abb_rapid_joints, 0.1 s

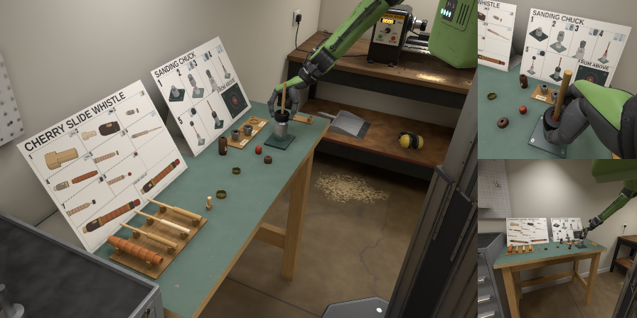R joints -49 64 90 -7 111, 279 -497 102, 19 34 -92, 75 -65 -8, 46, tips 15 14 124, 24 74 126, 6 75 125, -10 40 66. Torso joints 945. Base. Camera 687 692 741, -18 -82 -55, -98 20 2
MoveAbsJ [-48.9,64.2,89.5,-7.2,110.9], vmax, fine, tool0;
g_MoveTo 45.5;
Set_thumb [14.6,14.2,124.4];
Set_index [24.1,74.2,125.6];
Set_middle [6.4,75.3,125.3];
Set_ring [-10.2,40.4,65.8];
Set_torso [944.6];
Set_base [0.0,0.0,0.0];

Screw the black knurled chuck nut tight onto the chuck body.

MoveAbsJ [-48.5,62.8,98.2,-29.1,124.9], vmax, fine, tool0;
g_MoveTo 28.0;
Set_thumb [18.6,51.2,114.5];
Set_index [22.1,57.2,121.6];
Set_middle [5.4,59.3,120.3];
Set_ring [-10.2,40.4,63.0];
Set_torso [942.8];
Set_base [0.0,-0.1,0.0];
